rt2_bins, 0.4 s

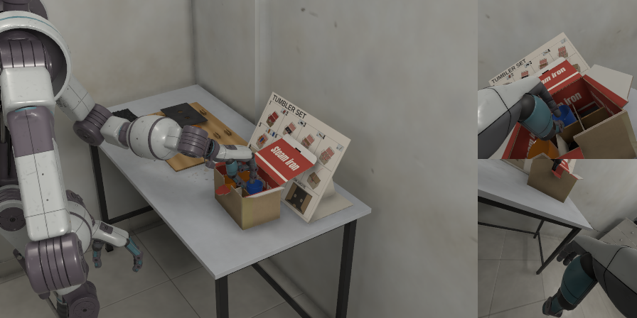R 171 -189 685, 0 1 -100, 91 -42 0, 97, tips 22 -1 153, 30 117 154, 6 117 154. L 633 -135 829, 28 -1 -96, -96 -8 -27, 2, tips 21 -42 152, 24 -71 155, 9 -56 78. Base. Camera -42 -1665 1926, 33 79 -52, 92 -40 -1

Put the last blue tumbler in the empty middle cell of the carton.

0 128 128 128 128 128 128 46 128 128 128 128 128 128 128 128 128 128 128 142 128 128 128 242 128 130 128 127 125 128 128 128 132 128 128 128
